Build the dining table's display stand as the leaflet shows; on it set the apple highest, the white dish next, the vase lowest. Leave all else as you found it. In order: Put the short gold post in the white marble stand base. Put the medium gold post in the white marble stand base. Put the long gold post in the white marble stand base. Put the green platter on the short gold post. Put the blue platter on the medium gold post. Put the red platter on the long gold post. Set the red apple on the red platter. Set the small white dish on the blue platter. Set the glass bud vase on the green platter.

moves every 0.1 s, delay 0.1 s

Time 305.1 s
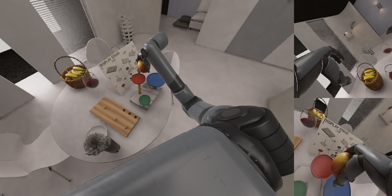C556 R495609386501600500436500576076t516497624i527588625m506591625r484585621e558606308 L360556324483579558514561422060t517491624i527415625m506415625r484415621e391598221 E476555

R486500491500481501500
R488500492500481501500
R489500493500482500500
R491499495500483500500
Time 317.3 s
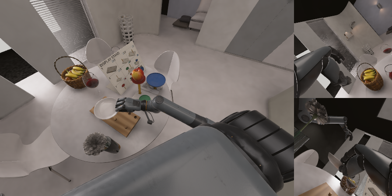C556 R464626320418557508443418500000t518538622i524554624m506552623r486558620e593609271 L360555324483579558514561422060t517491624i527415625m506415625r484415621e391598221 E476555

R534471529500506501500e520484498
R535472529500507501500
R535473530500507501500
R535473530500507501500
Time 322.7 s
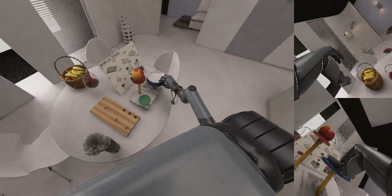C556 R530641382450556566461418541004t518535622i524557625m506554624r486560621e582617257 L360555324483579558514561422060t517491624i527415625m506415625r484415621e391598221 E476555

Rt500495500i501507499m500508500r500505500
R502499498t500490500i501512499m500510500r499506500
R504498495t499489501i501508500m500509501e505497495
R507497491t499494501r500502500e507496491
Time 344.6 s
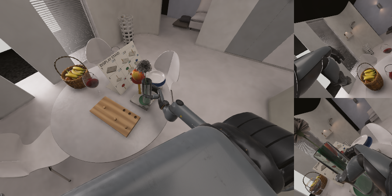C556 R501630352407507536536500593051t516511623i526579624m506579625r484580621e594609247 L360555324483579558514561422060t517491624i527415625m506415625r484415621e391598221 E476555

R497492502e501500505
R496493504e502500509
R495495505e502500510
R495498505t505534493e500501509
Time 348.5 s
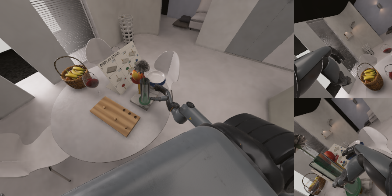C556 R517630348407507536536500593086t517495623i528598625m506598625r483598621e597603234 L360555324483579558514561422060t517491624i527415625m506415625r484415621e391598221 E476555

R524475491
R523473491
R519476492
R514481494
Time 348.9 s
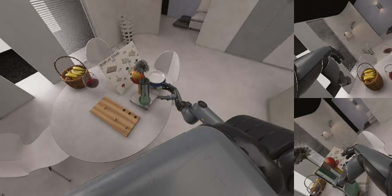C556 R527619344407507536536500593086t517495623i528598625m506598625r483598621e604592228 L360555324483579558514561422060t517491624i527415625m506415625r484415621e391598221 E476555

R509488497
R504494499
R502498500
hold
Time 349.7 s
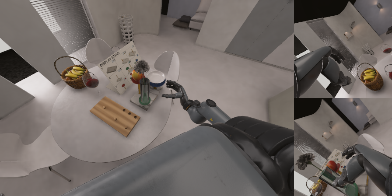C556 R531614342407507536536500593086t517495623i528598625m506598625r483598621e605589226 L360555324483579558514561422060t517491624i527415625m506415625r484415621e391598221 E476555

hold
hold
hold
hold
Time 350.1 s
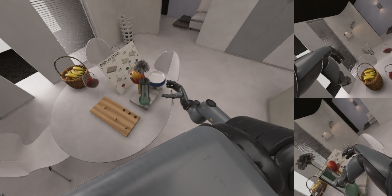C556 R531614342407507536536500593086t517495623i528598625m506598625r483598621e605589226 L360555324483579558514561422060t517491624i527415625m506415625r484415621e391598221 E476555

done
